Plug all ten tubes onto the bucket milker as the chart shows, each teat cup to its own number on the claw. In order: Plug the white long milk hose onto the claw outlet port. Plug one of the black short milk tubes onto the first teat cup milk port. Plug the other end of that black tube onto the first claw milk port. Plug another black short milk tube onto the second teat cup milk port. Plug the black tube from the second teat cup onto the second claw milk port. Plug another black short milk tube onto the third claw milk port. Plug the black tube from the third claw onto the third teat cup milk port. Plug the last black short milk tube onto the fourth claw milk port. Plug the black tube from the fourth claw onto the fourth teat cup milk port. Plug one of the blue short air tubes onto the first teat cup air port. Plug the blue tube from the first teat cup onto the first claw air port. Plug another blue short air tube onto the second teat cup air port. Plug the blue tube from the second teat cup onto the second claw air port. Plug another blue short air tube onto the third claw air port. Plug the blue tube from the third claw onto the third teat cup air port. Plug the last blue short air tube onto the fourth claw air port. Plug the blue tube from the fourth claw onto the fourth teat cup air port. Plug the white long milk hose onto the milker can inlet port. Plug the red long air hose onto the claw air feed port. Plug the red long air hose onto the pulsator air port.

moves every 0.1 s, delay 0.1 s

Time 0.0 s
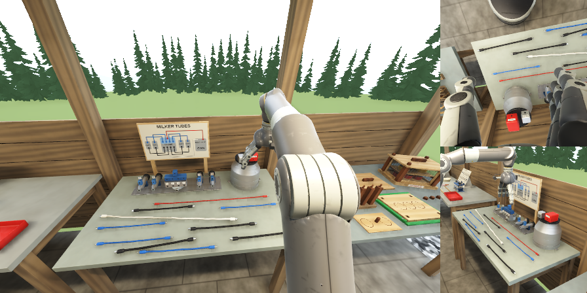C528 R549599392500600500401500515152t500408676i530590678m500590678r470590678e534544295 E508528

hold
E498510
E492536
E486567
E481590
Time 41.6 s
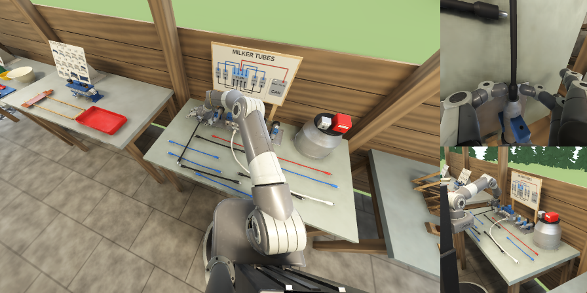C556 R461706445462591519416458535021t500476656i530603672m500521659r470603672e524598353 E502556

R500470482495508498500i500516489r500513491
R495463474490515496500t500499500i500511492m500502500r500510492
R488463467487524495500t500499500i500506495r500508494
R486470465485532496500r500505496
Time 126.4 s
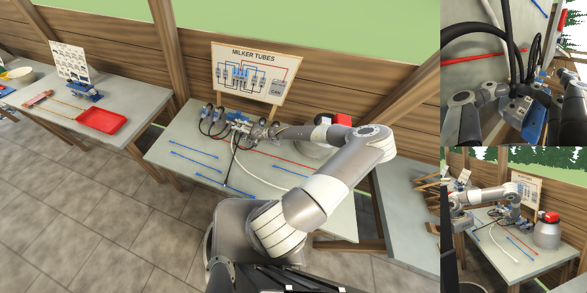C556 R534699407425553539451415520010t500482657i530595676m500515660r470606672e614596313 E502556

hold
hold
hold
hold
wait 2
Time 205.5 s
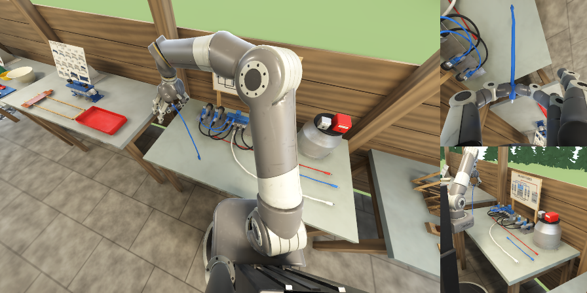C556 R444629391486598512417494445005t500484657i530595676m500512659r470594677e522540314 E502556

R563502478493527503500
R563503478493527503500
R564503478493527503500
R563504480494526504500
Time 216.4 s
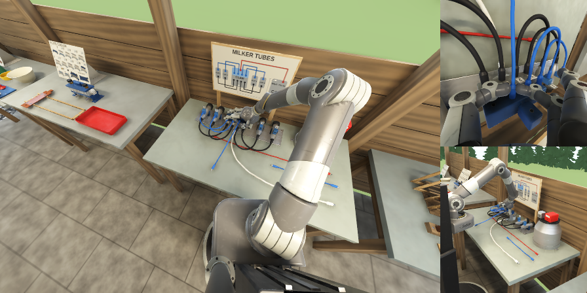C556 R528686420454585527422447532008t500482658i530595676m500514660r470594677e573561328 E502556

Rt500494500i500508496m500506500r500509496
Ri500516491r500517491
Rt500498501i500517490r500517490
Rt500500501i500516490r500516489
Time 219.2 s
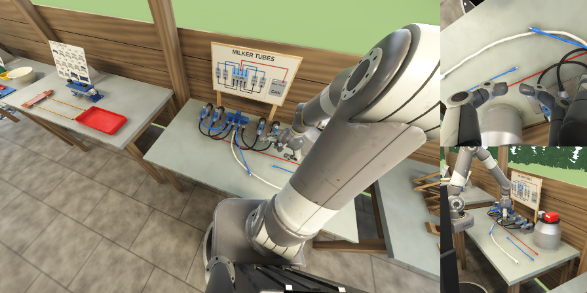C556 R579667348500600500438500579019t500477658i530625657m500520660r470625657e551527285 E502556

hold
hold
hold
hold
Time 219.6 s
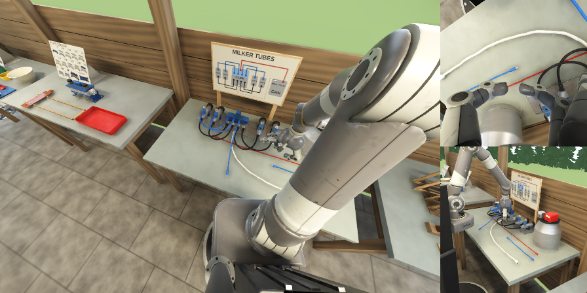C556 R579667348500600500438500579019t500477658i530625657m500520660r470625657e551527285 E502556

hold
hold
hold
hold
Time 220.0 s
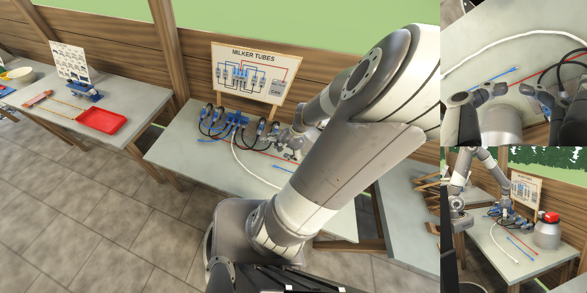C556 R579667348500600500438500579019t500477658i530625657m500520660r470625657e551527285 E502556

hold
hold
hold
hold
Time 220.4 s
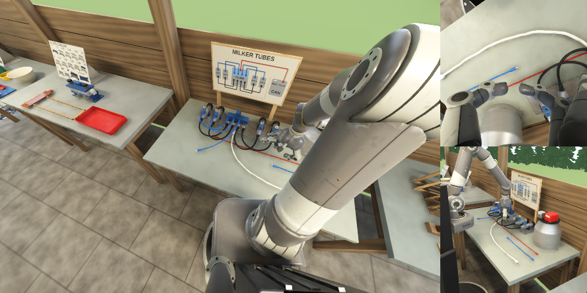C556 R579667348500600500438500579019t500477658i530625657m500520660r470625657e551527285 E502556

hold
hold
hold
hold
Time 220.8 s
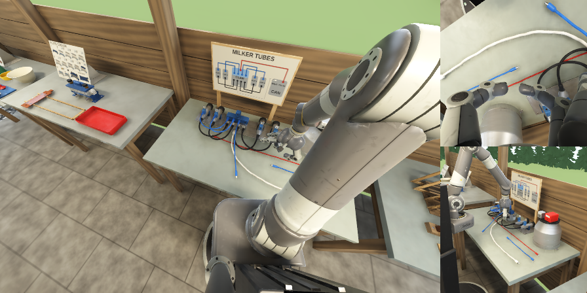C556 R579667348500600500438500579019t500477658i530625657m500520660r470625657e551527285 E502556

hold
hold
hold
hold
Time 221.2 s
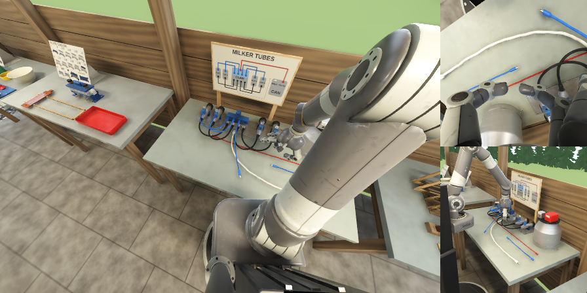C556 R579667348500600500438500579019t500477658i530625657m500520660r470625657e551527285 E502556

hold
hold
hold
hold
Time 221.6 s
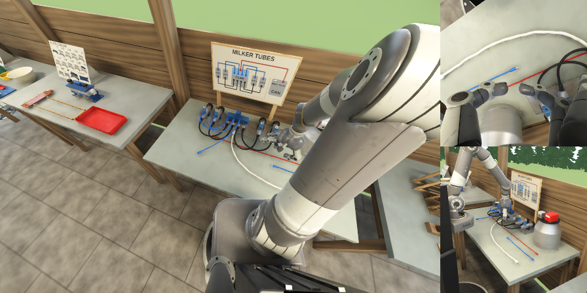C556 R579667348500600500438500579019t500477658i530625657m500520660r470625657e551527285 E502556

hold
hold
hold
hold
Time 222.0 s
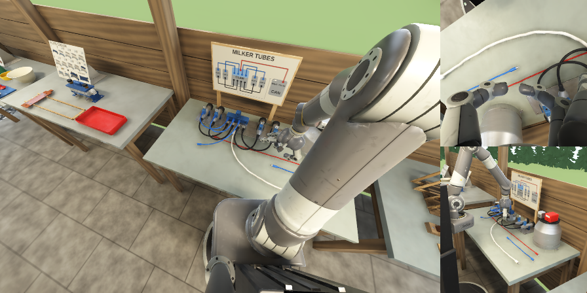C556 R579667348500600500438500579019t500477658i530625657m500520660r470625657e551527285 E502556

hold
hold
hold
hold
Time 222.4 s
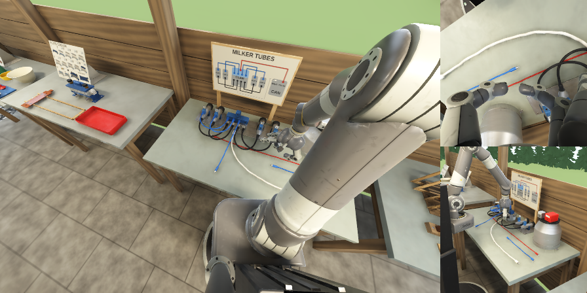C556 R579667348500600500438500579019t500477658i530625657m500520660r470625657e551527285 E502556

hold
hold
hold
hold
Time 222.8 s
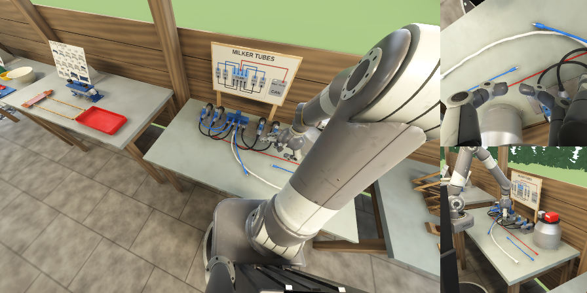C556 R579667348500600500438500579019t500477658i530625657m500520660r470625657e551527285 E502556

hold
hold
hold
hold
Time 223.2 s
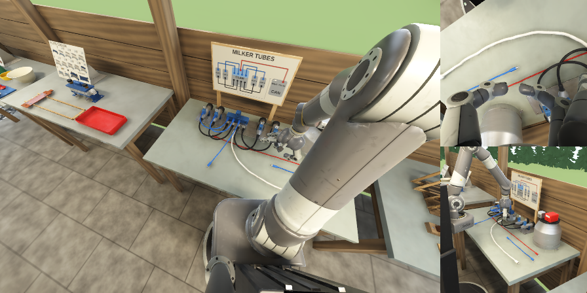C556 R579667348500600500438500579019t500477658i530625657m500520660r470625657e551527285 E502556

hold
hold
hold
hold
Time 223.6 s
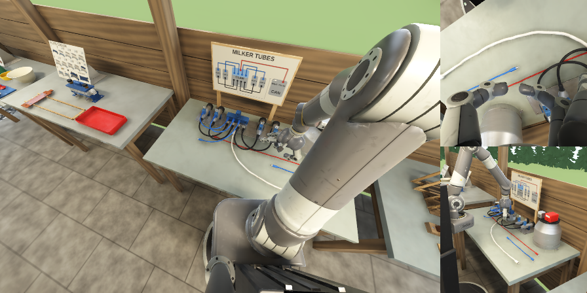C556 R579667348500600500438500579019t500477658i530625657m500520660r470625657e551527285 E502556

hold
hold
hold
hold
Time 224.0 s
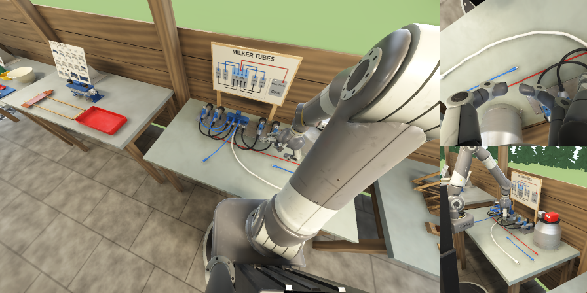C556 R579667348500600500438500579019t500477658i530625657m500520660r470625657e551527285 E502556

hold
hold
hold
hold
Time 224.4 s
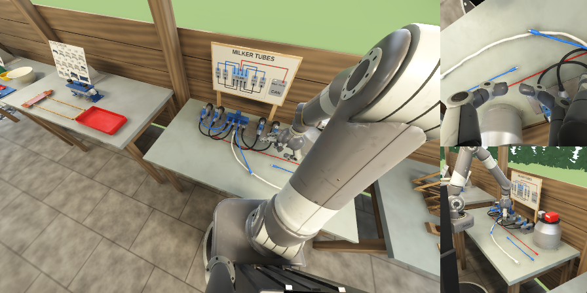C556 R579667348500600500438500579019t500477658i530625657m500520660r470625657e551527285 E502556

hold
hold
hold
hold
